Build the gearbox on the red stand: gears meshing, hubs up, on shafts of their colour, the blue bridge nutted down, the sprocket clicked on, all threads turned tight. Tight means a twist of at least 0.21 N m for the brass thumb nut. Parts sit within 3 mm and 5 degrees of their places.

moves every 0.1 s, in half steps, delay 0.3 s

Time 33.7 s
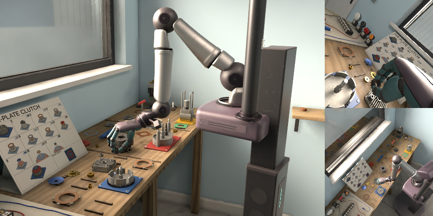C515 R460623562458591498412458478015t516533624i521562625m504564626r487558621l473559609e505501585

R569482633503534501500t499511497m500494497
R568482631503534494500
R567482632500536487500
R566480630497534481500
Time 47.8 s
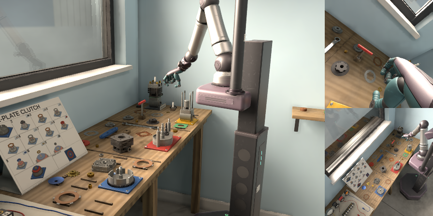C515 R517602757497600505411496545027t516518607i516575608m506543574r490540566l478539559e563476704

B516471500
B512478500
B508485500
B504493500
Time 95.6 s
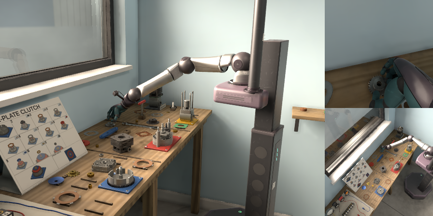C515 R424648718458588476450500587027t517518606i516576608m506544574r490540566l479539560e538564727

R503508501
hold
R503500501
hold
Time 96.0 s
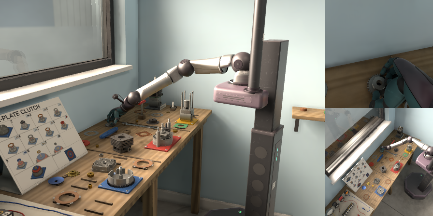C515 R423653719458588476450500587027t517518606i516576608m506544574r490540566l479539560e537567725

Ri499500500
hold
Rt500505500i500495500
hold
hold
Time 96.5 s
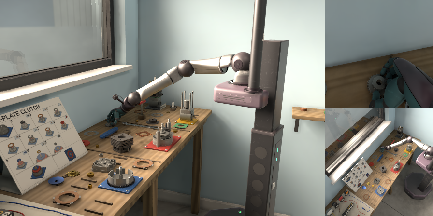C515 R423654719458588476450500587027t517518606i516576608m506544574r490540566l479539560e537567725

Ri501495500
Ri501495500
Rt500501500i501495500
Ri500497499
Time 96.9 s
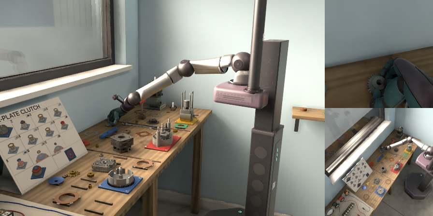C515 R423654719458588476450500587021t517522606i517571608m506544574r490540566l479539560e537567725

Rt500510497i501490495m500500498r500501498l500500498
Rt501518494i503483491m500500497r500500497
Rt500513496i502488494m500500497l500500497
Rt500510497i502489496m500500497r500500497
R503490501t500512496i502487495m500500497r500500497l501500498
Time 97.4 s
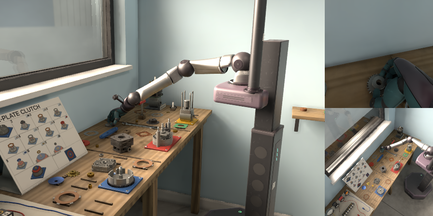C515 R423654719458588476450500587018t517523606i517567607m506544573r490540565l479539559e537567725

R504480498m500500497l501501498
R513462491501496502500t500510496i502488495m500500497r500500497l501501498
R528448476501492502500t501512495i502486494m500500497l500500498
R555440453500484500500t502514494i503484492m500500497r500501497l500500498e538452550
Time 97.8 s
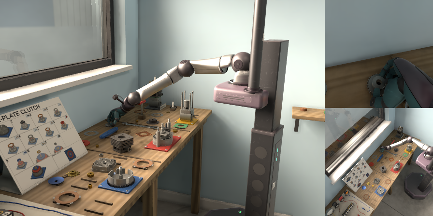C515 R423653719458588476450500587017t517524607i517568608m506544569r490540561l479540556e538567725

R580442429500474500500t502516493i504482491m500500497l500500498e546450557
R598448411500464500500t502519492i504480489l500501498e556450561
R608452403500456500500t502521491i504479488m500501498r499501499e559448557
R610456400499450498500t503522490i503478487r499501499l500501499
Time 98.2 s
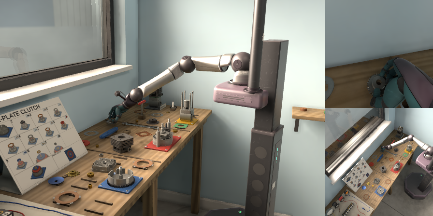C515 R427646716459588474446500584017t517524607i517568608m507544566r491540559l479540554e541561730

R608456401497444499500
R608460401497440499500r500501499l500501499e548440531
R608458401500438500500e541440522
R607458399500438500500e534434514
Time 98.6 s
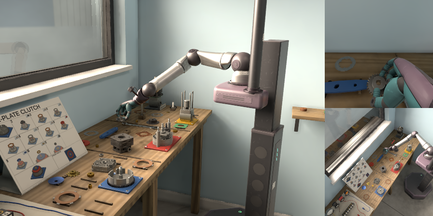C515 R445637699466588466427499569017t517524607i517567608m507545563r490541557l479541552e551552740

R607456399499438498500e523426501
R607458399499440498500e513424491
R607458399499444498500e508424485
R608458396498450501500e504432482
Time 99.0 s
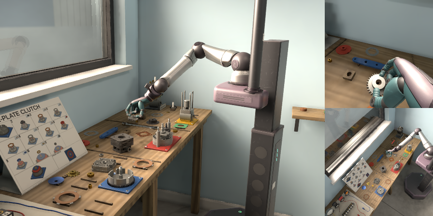C515 R464630681481588456408499538017t518524607i517567608m506545563r490542556l478542551e559541745

R607460397498454501500e499444480
R601472404500462500500e495470487
R589484415499472498500
R567502438499482498500
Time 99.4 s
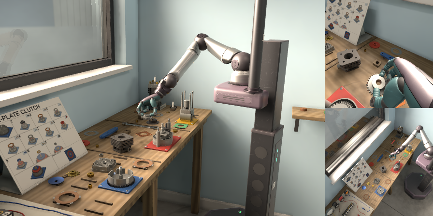C515 R484623663497588452400500505017t518524607i517567608m506545563r490542556l478542551e561529744

R543514462
R524518481
R511516492
hold
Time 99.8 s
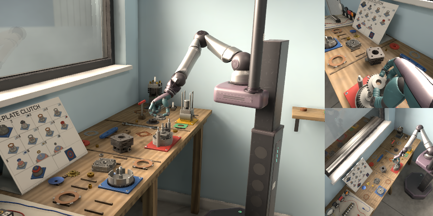C515 R500620648507588452401500486017t518524607i517567608m506545563r490542556l478542551e560527742

hold
hold
hold
R500500500499500498500
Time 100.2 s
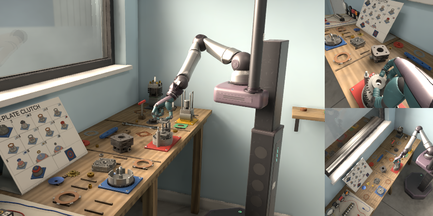C515 R503623645507587452401500485017t518524607i517567608m506545563r490542556l478542551e559532743

R500502500497500495500
R500504500
R501506502
R501512502t501522489r500501500
R503522501
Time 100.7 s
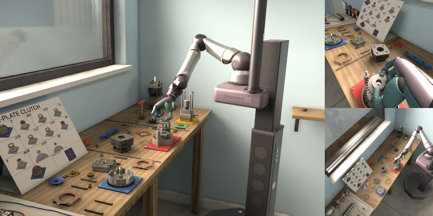C515 R503624645509587451401502485017t518524607i517567608m506545563r490542556l478542551e558532743

R503528501
R503528501
R503522501
R503518501
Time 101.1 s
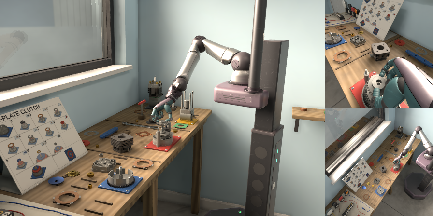C515 R502627645510587451401502485017t517524607i517567608m506545563r490543556l478542551e558534743

R503516501
R503516501
R502516499
R502516499
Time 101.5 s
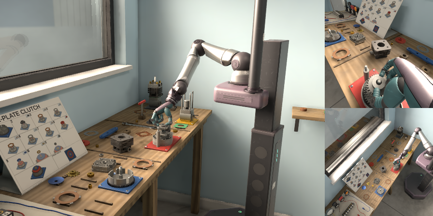C515 R502631645510587451401503485017t517524607i517567608m506545563r490543556l478542551e557539744

R503512501
R503508501
R503504501
hold
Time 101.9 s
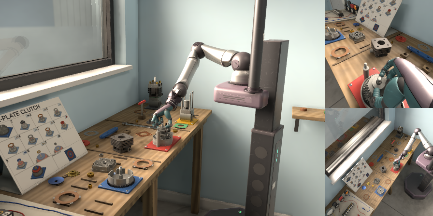C515 R502635645510587451401502485017t517524607i517567608m506545563r490543556l478542551e557543744

hold
Rt501517493i503483492
R502500499502500499500t500506498i501494498
Rt500499500i500501500
Rt500496500i500503500
Rt499494500i499505500
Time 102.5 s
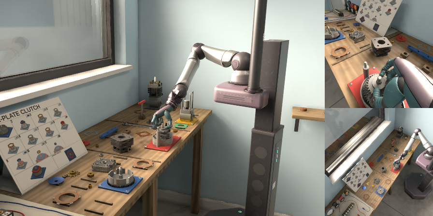C515 R502635645509587451401502485017t517524607i517567608m506545563r490543556l478542551e557544744

Rt499493500i499508500m500499505r500498503l501498502
Rt499497499i499508499m500498507r500497504l500499503
Ri499508499m500499509r500499505l501498506
R503492501t500503499i499504500r500499503l500499503
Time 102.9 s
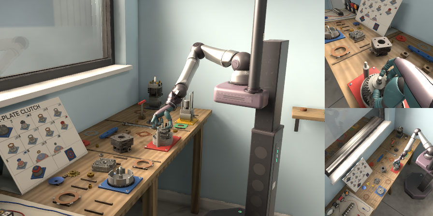C515 R502635645510587451401503485023t516519607i517570608m506545563r490543556l478542551e556544744

R503480501i500501501m500501504l501498503e504484500
R503460501i500497501r500500502l500499503
R502440504i501496500m500500502r500500502l500500503
R498436522502502504500l500500502
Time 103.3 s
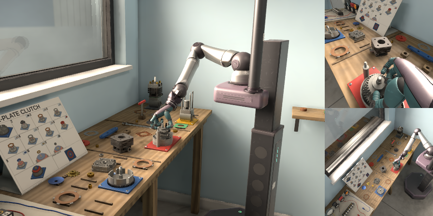C515 R502635645510587452401503485028t516518606i516579607m506543572r490541561l479540556e556543744

R493450551504506507500i500498500r500500502l500500501
R489470587508510511500r500500502
R487478617515516517500
R487480635524522524500r500500502e603502550
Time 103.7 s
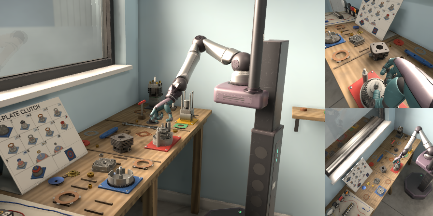C515 R502625647509587452401502486025t516520606i517575608m506543574r490540563l479539559e558533743

R491480642528528528500e614522554
R494482645532532531500e614538549
R496482644535534532500e605542538
R498482643536536531500e600546531
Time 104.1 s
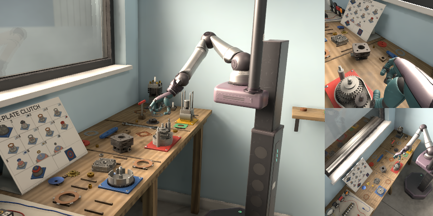C515 R498621672491593464401489498024t516520606i516574608m506543574r490540566l478539559e577529752

R502482643537538528500e591548523
R505482644536540526500
R507484643534542525500
R510484641527542522500e566540506
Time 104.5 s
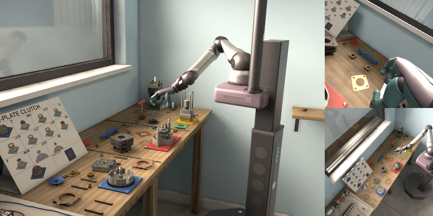C515 R497619695470594485405472513024t516520606i516574608m506543574r490540566l478539559e591535757

R513484642524542519500e563536503
R517484645519540515500e555524498
R519484645513540511500e550512496
R521484645506540508500e546498497
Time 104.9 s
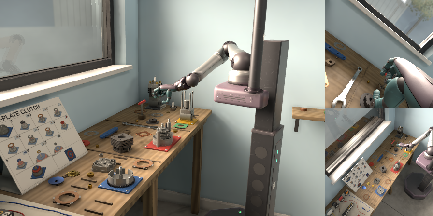C515 R498615725456588515417453531024t516520606i516574608m506543574r490540566l478539559e608544759

R524486645498538505500e542490494
R527488648492536502500e537478492
R532492648486534498500e534470491
R536496646478532496500e524462490
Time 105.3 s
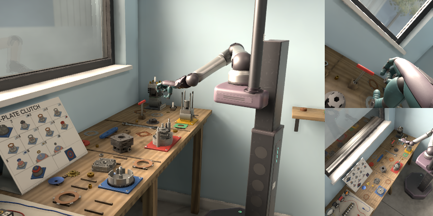C515 R500613749456585529428447545024t516520606i516574608m506543574r490540566l478539559e615545759

R538502647472532494500e515456490
R540510646468530494500e502448490
R544518644464528492500e484440490
R545528639464524492500e461436491
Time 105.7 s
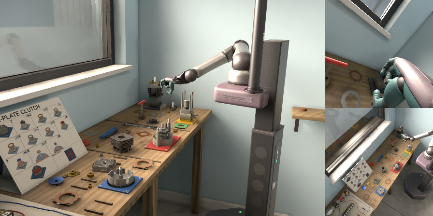C515 R507612779464589527440456567024t516520606i516574608m506543574r490540566l478539559e622538757

R548536631464522492500e439438491
R542540611467518492500e421446491
R531534581477512494500e427462493
R518528552485508497500e435478496
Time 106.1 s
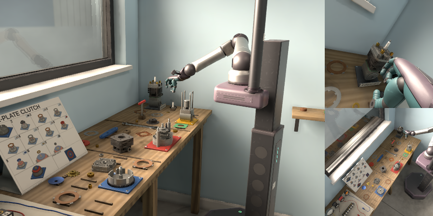C515 R514617801471595513449473582024t516520606i516574608m506543574r490540566l478539559e620530756

R516528535490506498500e439486496
R515530528490506498500e434488494
R514528531492506497500e444498496
R512530532492506497500e488534511
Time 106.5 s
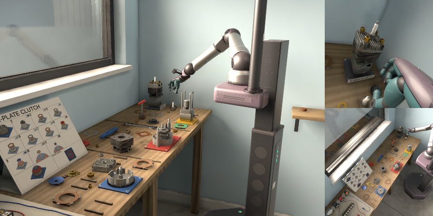C515 R519624815475597501454487588024t516520606i516574608m506543574r490540566l478539559e607523754

R515552533487508498500
R519580533485508497500
R516582526487506498500
R508566516
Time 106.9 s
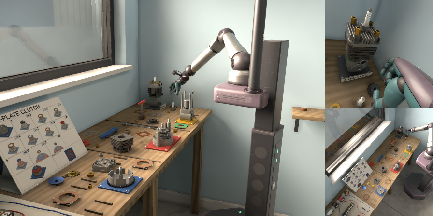C515 R522631821477597496458494590024t516520606i516574608m506543574r490540566l478539559e601527756

R503540505497502499500
R502526499
hold
hold
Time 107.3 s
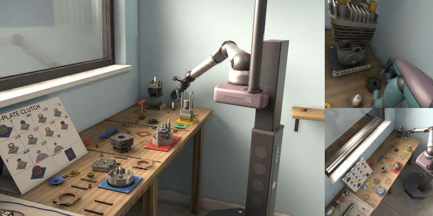C515 R524644825478597490460500592024t516520606i516574608m506543574r490540566l478539559e604543759

hold
hold
hold
R498498496
R497498495
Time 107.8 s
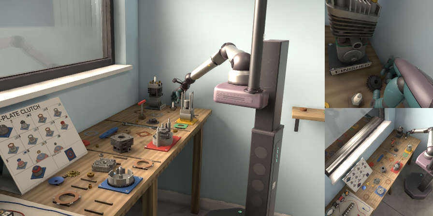C515 R524646825478597490461500592024t516520606i516574608m506543574r490540566l478539559e604544759

hold
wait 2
R499506503502502499500
R496516509502506499500
R493526513
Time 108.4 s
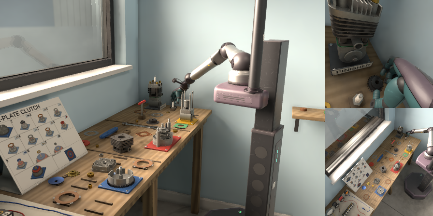C515 R524646825478597490461500592024t516520606i516574608m506543574r490540566l478539559e604544759

R495530512501506502500
R499528507
R501524502
R500516500
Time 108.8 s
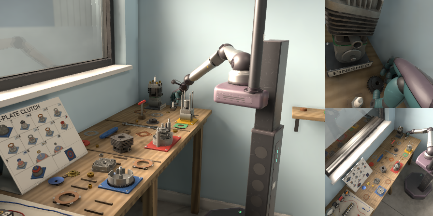C515 R523650827478597491463500593024t516520606i516574608m506543574r490540566l478539559e600547759

R499510498
hold
hold
hold
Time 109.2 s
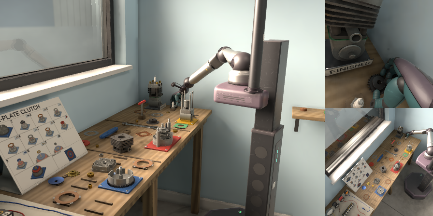C515 R523653828477597492464500593024t516520606i516574608m506543574r490540566l478539559e599550759

Rt501504500i501495500
R501498497
Ri501495500
Rt500503500i500495500
Rt500498500i500499500
